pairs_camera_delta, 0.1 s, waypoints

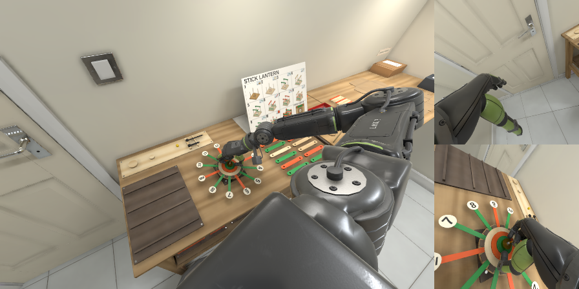R 56 87 694, -1 67 74, -98 -15 13, 19, tips 17 23 107, 17 71 108, 6 43 74, -10 40 66, -21 39 59. L -571 304 78, 0 67 74, 66 56 -51, 96, tips 15 12 123, 21 -106 124, 4 -106 125, -13 -107 122, -28 -104 102. Base. Head -41 48. Camera 606, 0 -67 -74

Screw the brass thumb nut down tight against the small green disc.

R: position x=-2 y=+2 z=-1 rotation rx=+0.0 ry=-28.0 rz=-31.3 thumb thumb_x=-1 thumb_y=+1 thumb_z=+1 index index_x=+0 index_y=+0 index_z=+0 middle middle_x=+0 middle_y=+0 middle_z=+0 ring ring_x=+0 ring_y=+0 ring_z=+0 little little_x=+0 little_y=+0 little_z=+0 | L: position x=+0 y=+0 z=+0 | base forward=+0 left=+0 turn_left=+0.0 | head pan=+0.4 tilt=+0.0
